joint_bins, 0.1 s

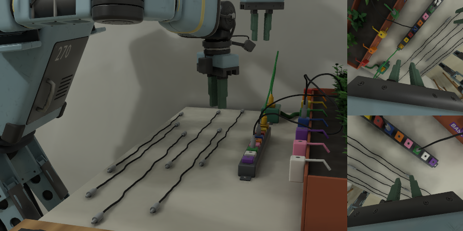R joints 120 30 -100 94 94 -80 23, 530 -129 151, 4 3 -100, 64 -77 0, 24. L joints 130 6 -99 45 105 -98 -31, 630 91 299, 0 3 -100, -94 -33 -1, 24. Torso joints 435. Base. Camera 606 -1312 386, -15 96 -22, 99 15 0

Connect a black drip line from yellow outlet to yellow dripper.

128 120 126 120 133 116 117 55 129 140 123 150 121 122 127 55 128 128 128 128
